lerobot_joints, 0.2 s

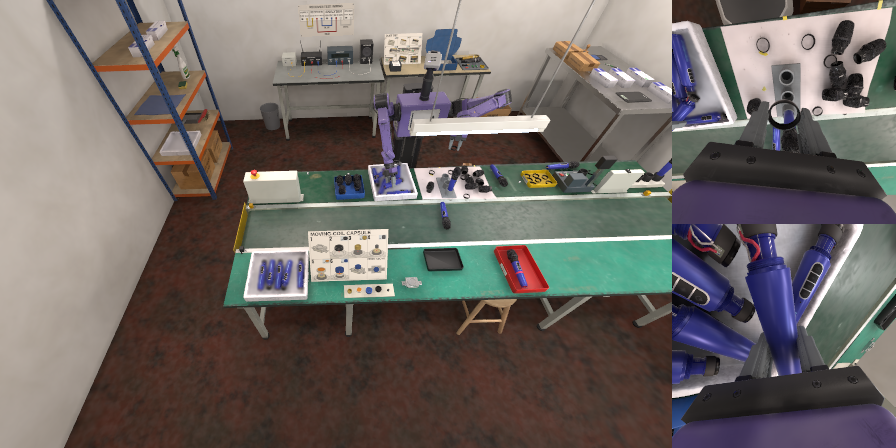R joints 140 18 -1 128 -7 21 33, 478 -259 78, 51 11 -85, 66 58 47, 36. L joints 136 46 64 121 -27 -100 78, 391 142 297, -1 0 -100, 32 95 0, 42. Torso joints 723. Base. Camera 1938 -713 1481, -63 3 -77, 7 100 -2
{"right_j1.pos": 140.2, "right_j2.pos": 18.3, "right_j3.pos": -0.6, "right_j4.pos": 128.5, "right_j5.pos": -6.8, "right_j6.pos": 21.2, "right_j7.pos": 32.6, "right_grip.pos": 38, "left_j1.pos": 136.4, "left_j2.pos": 45.7, "left_j3.pos": 64.0, "left_j4.pos": 120.8, "left_j5.pos": -27.1, "left_j6.pos": -100.4, "left_j7.pos": 77.9, "left_grip.pos": 44, "t1.pos": 723.1, "forward.pos": 0.0, "left.pos": 0.0, "turn_left.pos": 0.0}

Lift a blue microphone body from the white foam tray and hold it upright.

{"right_j1.pos": 153.1, "right_j2.pos": 18.0, "right_j3.pos": -3.1, "right_j4.pos": 133.3, "right_j5.pos": -1.4, "right_j6.pos": 9.1, "right_j7.pos": 36.5, "right_grip.pos": 28, "left_j1.pos": 135.6, "left_j2.pos": 31.9, "left_j3.pos": 70.0, "left_j4.pos": 112.1, "left_j5.pos": -21.6, "left_j6.pos": -99.9, "left_j7.pos": 79.1, "left_grip.pos": 34, "t1.pos": 722.8, "forward.pos": 0.0, "left.pos": 0.0, "turn_left.pos": 0.0}
